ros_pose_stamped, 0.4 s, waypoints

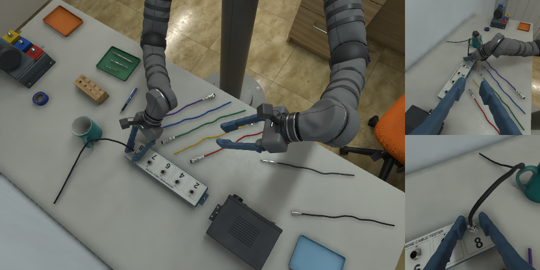R 688 -288 62, 55 -44 -71, -63 -78 0, 27. L 652 30 292, 2 -80 -60, -99 8 -14, 30. Camera 869 40 897, -32 -11 -94, -18 98 -5
right_pose: {position: {x: 0.6884, y: -0.2884, z: 0.0625}, orientation: {x: 0.870, y: -0.309, z: 0.362, w: 0.126}}
right_gripper: {position: 0.0271}
left_pose: {position: {x: 0.6516, y: 0.0301, z: 0.2924}, orientation: {x: 0.582, y: -0.678, z: 0.347, w: 0.286}}
left_gripper: {position: 0.0304}

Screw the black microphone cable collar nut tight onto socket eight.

right_pose: {position: {x: 0.6864, y: -0.2825, z: 0.0618}, orientation: {x: 0.915, y: 0.133, z: 0.377, w: -0.053}}
left_pose: {position: {x: 0.6516, y: 0.0303, z: 0.2923}, orientation: {x: 0.582, y: -0.678, z: 0.346, w: 0.286}}
